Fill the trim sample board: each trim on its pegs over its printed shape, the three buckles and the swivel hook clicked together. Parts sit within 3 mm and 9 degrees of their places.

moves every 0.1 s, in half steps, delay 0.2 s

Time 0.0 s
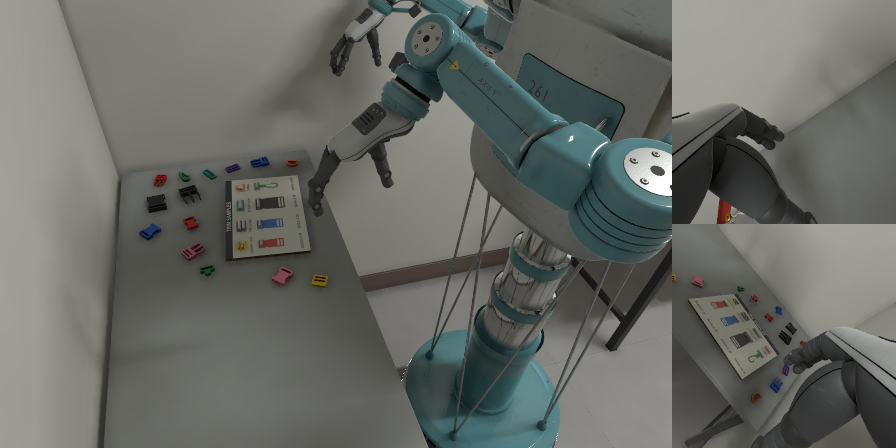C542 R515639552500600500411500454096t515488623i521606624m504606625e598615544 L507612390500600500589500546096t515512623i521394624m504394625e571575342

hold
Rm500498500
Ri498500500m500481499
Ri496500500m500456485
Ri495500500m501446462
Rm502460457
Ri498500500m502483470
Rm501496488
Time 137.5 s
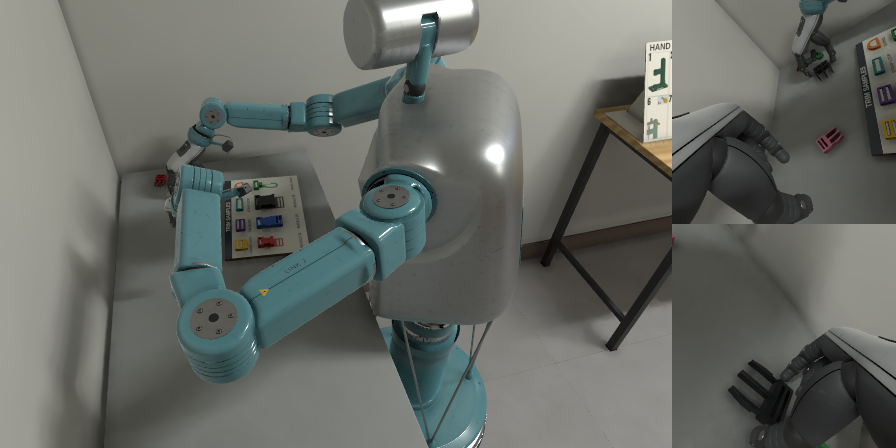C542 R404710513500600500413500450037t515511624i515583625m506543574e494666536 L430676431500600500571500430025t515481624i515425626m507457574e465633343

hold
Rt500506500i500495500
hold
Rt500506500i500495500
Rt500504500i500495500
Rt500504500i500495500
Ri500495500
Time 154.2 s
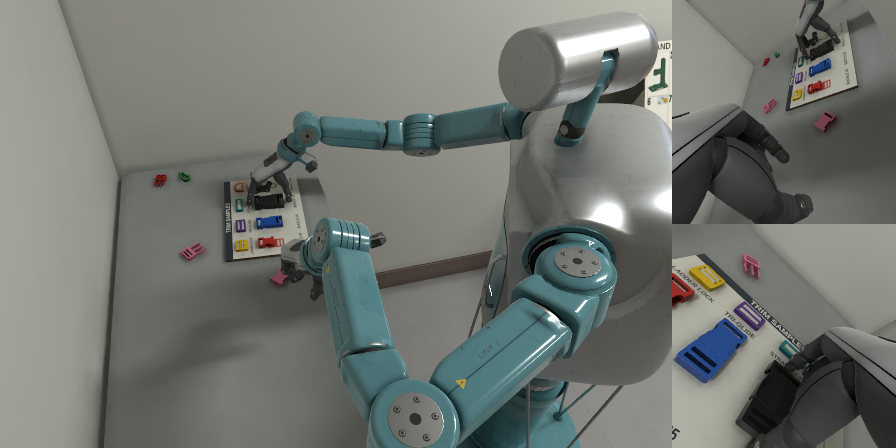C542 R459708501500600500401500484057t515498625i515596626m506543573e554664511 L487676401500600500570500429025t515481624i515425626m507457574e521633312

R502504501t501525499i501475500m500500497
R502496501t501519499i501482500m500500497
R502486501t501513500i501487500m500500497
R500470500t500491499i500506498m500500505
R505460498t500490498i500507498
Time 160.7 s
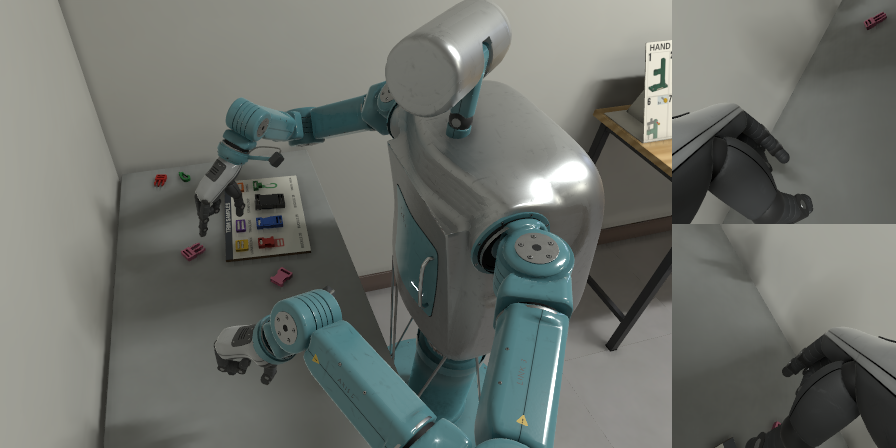C542 R440678448500600500424500435047t515505622i515590626m506544574e484665522 L468676356500600500596500474025t515481624i515425626m507457574e542633296

R450534603500536500500t501510488i501489482
R447538613499538502500t501512494i501490485
R445538618499540502500t501508498i501491492
R442538620500540500500i501490498
R443538618502540501500t500500499i501494499
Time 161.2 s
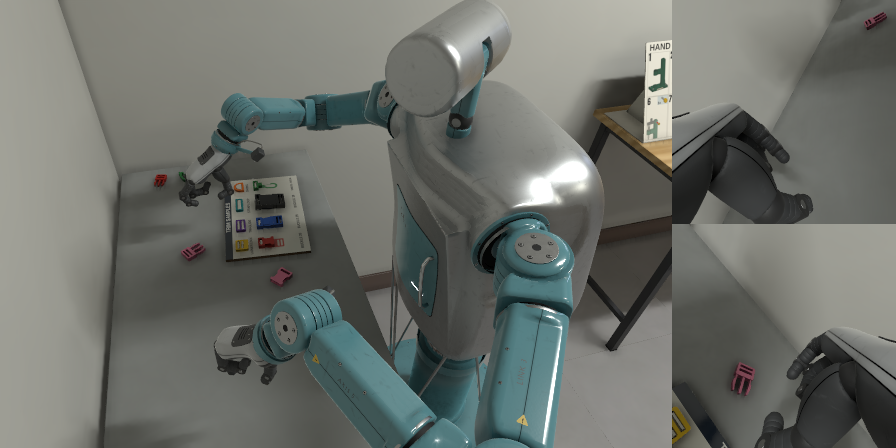C542 R428686472500600500409500459024t516521607i516577609m506544574e493663534 L468676356500600500596500474025t515481624i515425626m507457574e542633296

R443540618502540501500t500499500i501495500
R443538618502540501500i501496500
R443538618500540500500t500503500i500497500
R446538615502540501500t500504500
R449536607502538501500t500501499i500498499
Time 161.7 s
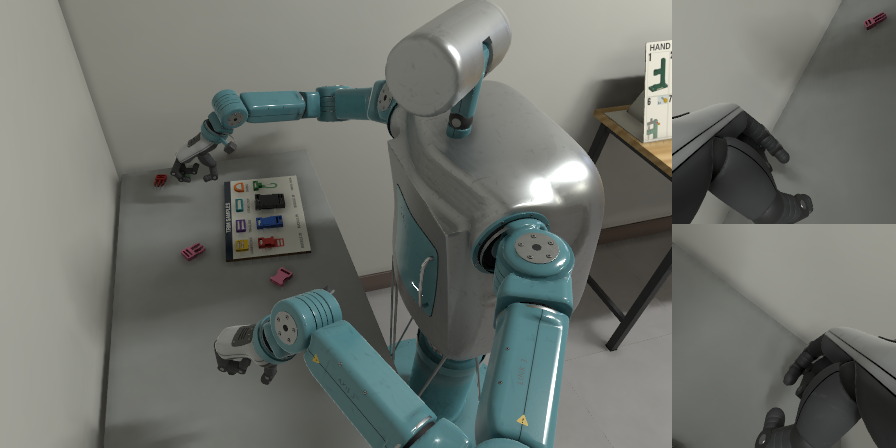C542 R413696504501600500400501495017t517523607i518567608m506544574e500660540 L468676356500600500596500474025t515481624i515425626m507457574e542633296

R454532592501532503500t500504498i501494498m500500498
R462528578501526503500t500499500i500499500m500500501
R472526556502520501500t500504499i500497499m500500499
R480526538500514500500t500500501i499503501m500500501
R487524519500508500500
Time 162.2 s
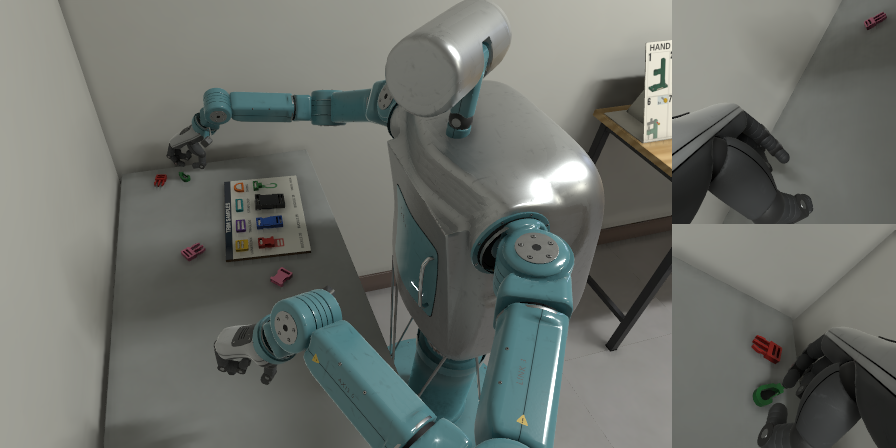C542 R401705531500600500403500526011t517527606i518564607m506544574e496662536 L468676356500600500596500474025t515481624i515425626m507457574e542633296

R495518509
R497510501
hold
hold
hold
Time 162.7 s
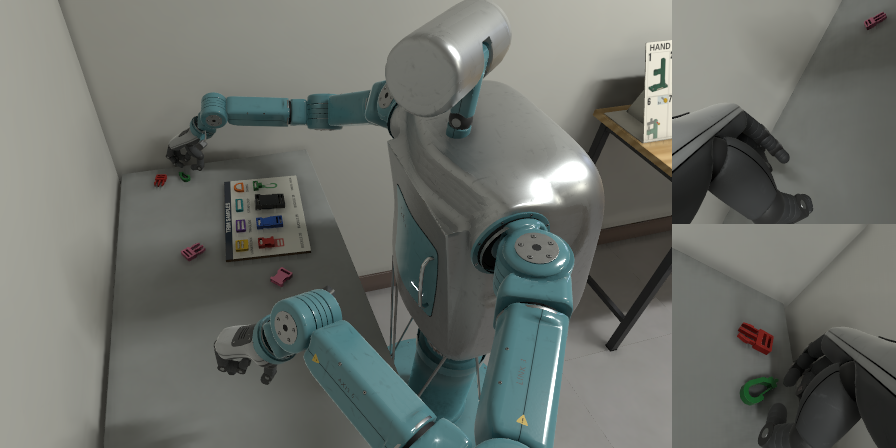C542 R399709534500600500404500530012t517527606i517566608m506544574e495663535 L468676356500600500596500474025t515481624i515425626m507457574e542633296

hold
hold
R503500499
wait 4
R499502497
R498502493
R496504492
R496504492500498500500
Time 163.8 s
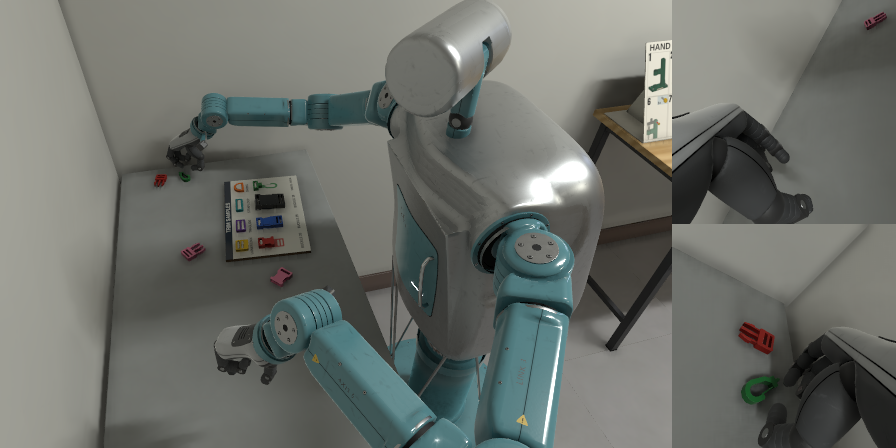C542 R399710534500600500404500530012t517527606i517566608m506544574e495663535 L468676356500600500596500474025t515481624i515425626m507457574e542633296

R498504493
R499504496
R499508497
R500510500
R500510500
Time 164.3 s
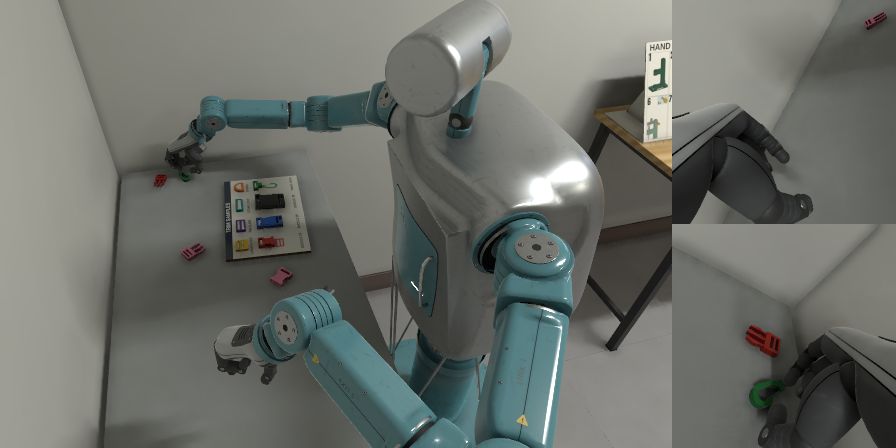C542 R399710532500600500404500529012t517527606i517566608m506544574e494664534 L468676356500600500596500474025t515481624i515425626m507457574e542633296

R500510500
R500510500
R500508500
hold
R500500500i500501501
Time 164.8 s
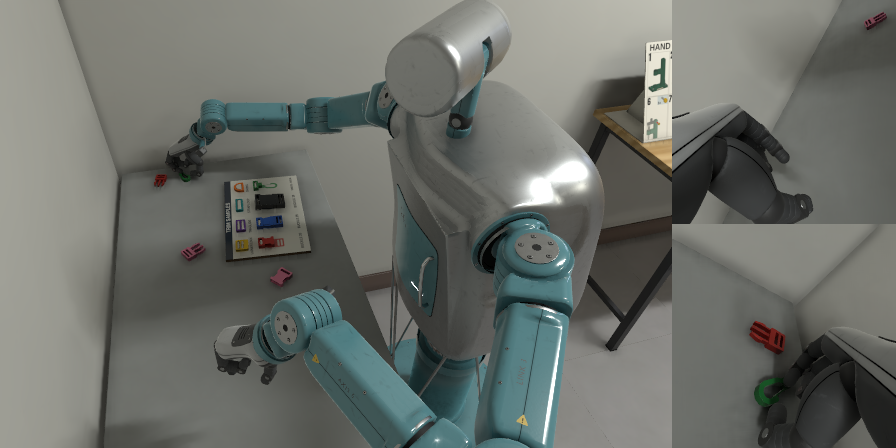C542 R399713532500600500404500529012t517527606i517566607m506544574e494665533 L468676356500600500596500474025t515481624i515425626m507457574e542633296

R500500500500500500500
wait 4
R503502499i499501501
R504502489
R507504475
R509504463
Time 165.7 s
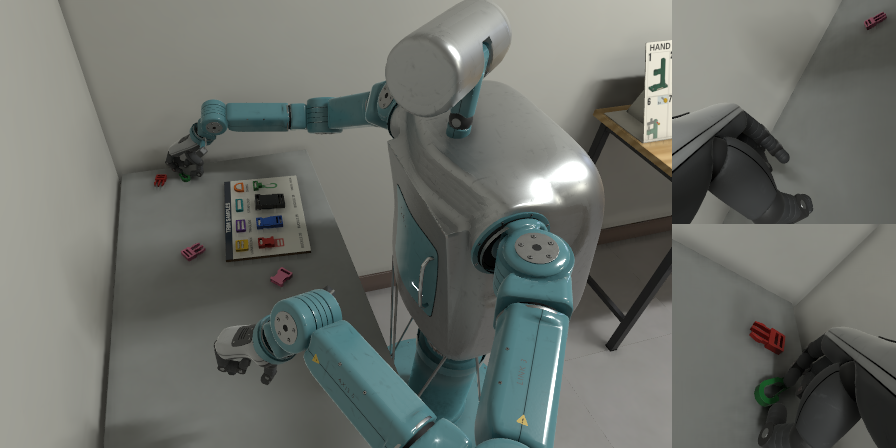C542 R399713531500600500404500529013t517527606i517567608m506544574e495665533 L468676356500600500596500474025t515481624i515425626m507457574e542633296

R512504455
R513504452
R514504450
R514504450
R513504452
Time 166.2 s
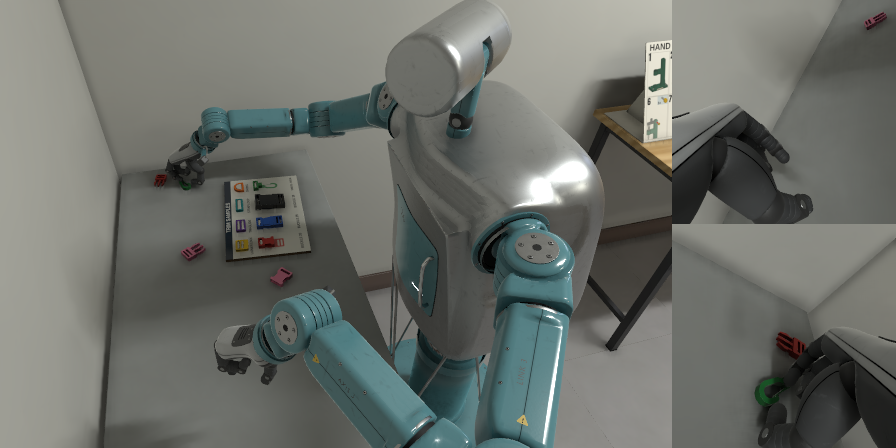C542 R401713521499600500404499529013t517527606i517567608m506544574e496667532 L468676356500600500596500474025t515481624i515425626m507457574e542633296

R511504457
R510504465
R506504479
hold
hold
